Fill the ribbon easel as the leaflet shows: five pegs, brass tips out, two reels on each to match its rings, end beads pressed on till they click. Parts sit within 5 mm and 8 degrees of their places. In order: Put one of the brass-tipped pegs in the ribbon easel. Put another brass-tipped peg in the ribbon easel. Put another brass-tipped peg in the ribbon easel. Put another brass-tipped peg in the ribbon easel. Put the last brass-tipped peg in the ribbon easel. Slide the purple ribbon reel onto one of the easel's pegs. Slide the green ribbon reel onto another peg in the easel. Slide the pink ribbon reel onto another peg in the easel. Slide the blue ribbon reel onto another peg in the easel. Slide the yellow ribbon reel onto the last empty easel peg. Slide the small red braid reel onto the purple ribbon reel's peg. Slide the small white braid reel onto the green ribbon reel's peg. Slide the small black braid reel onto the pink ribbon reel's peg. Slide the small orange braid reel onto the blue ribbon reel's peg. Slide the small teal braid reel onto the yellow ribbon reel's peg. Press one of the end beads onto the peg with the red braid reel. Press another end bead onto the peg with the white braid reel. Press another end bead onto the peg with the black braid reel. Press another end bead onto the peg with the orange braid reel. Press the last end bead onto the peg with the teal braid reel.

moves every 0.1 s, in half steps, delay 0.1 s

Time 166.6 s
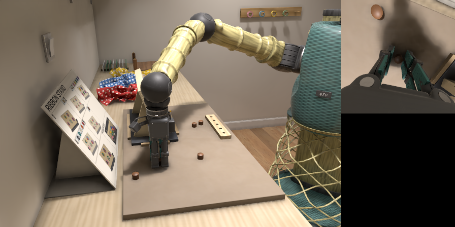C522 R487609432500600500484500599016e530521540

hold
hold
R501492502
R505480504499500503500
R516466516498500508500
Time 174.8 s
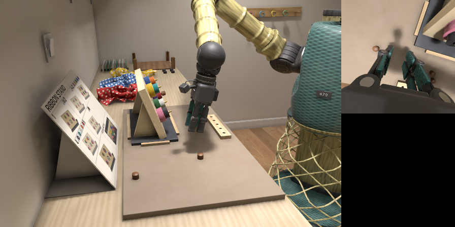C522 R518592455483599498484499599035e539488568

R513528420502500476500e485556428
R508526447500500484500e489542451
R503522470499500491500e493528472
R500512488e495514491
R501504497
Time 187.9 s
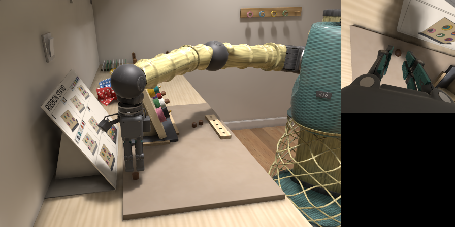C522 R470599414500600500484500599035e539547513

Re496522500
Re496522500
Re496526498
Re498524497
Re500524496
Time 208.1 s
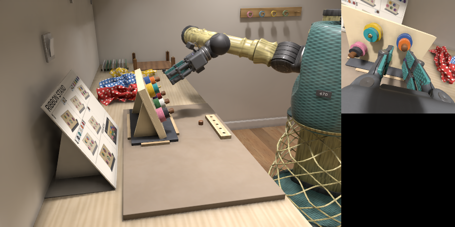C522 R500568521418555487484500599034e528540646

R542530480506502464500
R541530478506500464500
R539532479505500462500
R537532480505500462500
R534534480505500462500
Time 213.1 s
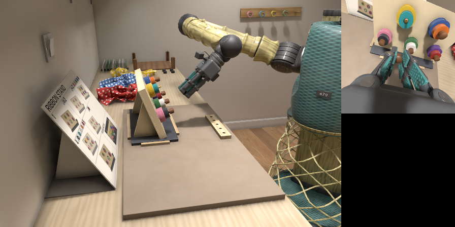C522 R511574501426566488485500599015e523524622

R462462487494500536500e499496491
R461470488494500534500
R462478490496500528500
R468488493498500520500
R478496494498500513500
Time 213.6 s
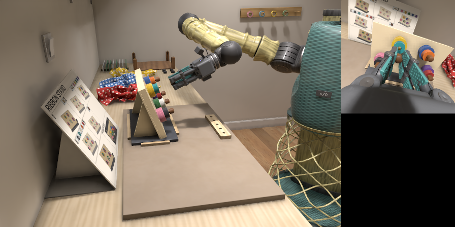C522 R501565498410541486485500599015e523523620

R489500497500500507500
hold
hold
hold
R486510499498498501500
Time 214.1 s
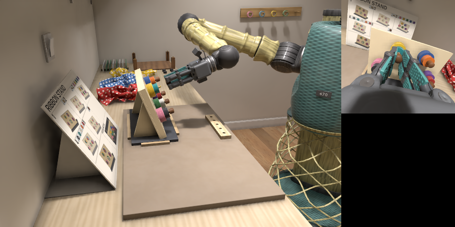C522 R498565497407535486485499599015e522523619

R474520499
R477516500
R487506498
R495500499
R496500500
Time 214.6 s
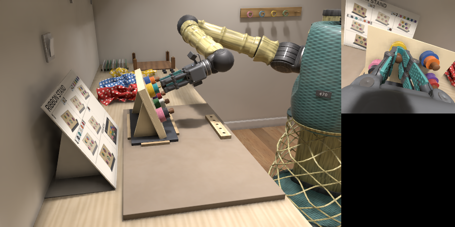C522 R493568497407534485484500599015e522525620

R495502499
R495502499
hold
hold
hold
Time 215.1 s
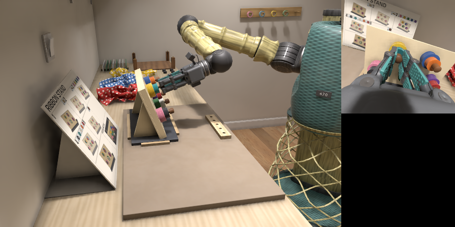C522 R492569497407534485484500599015e522526620

R491502496501500502500
R481506495
R485506498
hold
R493506500
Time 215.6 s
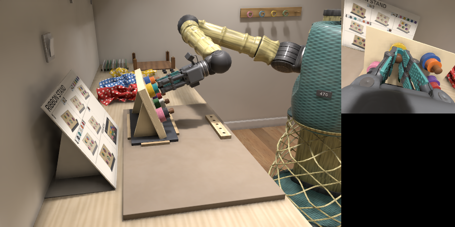C522 R490569496407533485484500599015e522526620

R498504501
R500502500
hold
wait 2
R498502501502500499531
hold
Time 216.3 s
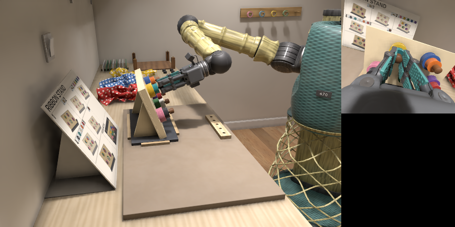C522 R491569496407533485484500599015e522526620

R499502498
hold
hold
hold
R508496502
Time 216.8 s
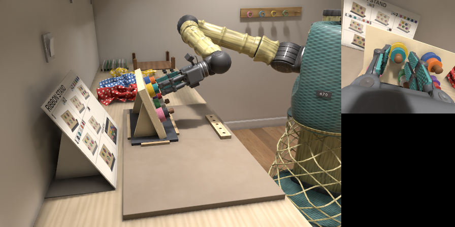C522 R490569496407534485484499599047e522526620

R523490503
R543478505
R561468508e503488498
R569456510e505484497
R571448509
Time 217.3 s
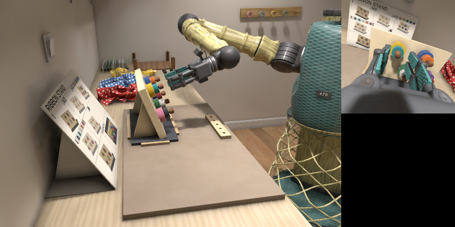C522 R502563498407534485484499599047e523523620

R563442509500502500500
R555442507
R540452504
R525466504
R513478502
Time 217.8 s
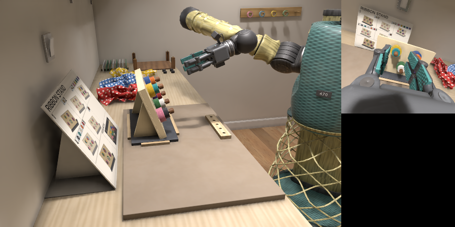C522 R515550500407534485484499599047e525516619

hold
R502498499
hold
hold
hold
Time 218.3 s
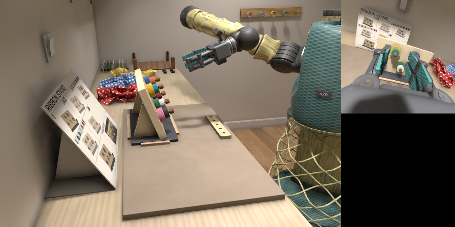C522 R516548500407534486485499599047e526515619

hold
hold
hold
hold
hold
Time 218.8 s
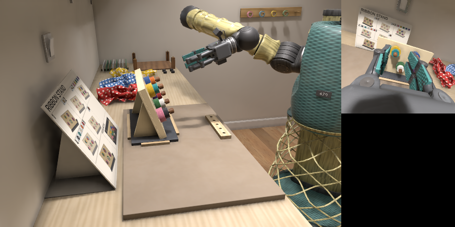C522 R516548500407534486485499599047e526515619

done
